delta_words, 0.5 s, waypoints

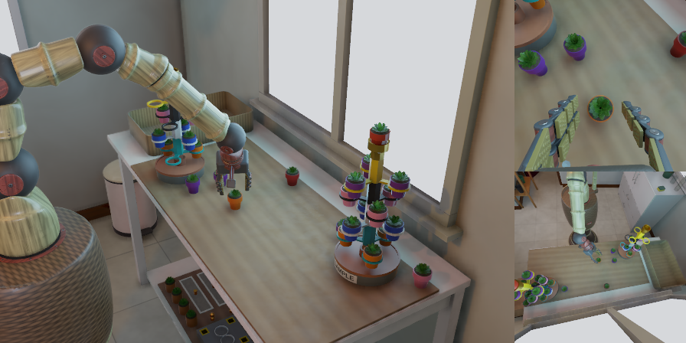R -87 894 1455, -2 86 51, 100 0 3, 66. Base. Camera 992, -1 50 87, 100 2 0

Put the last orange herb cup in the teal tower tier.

R down 35 away 4 close 6 B500500500
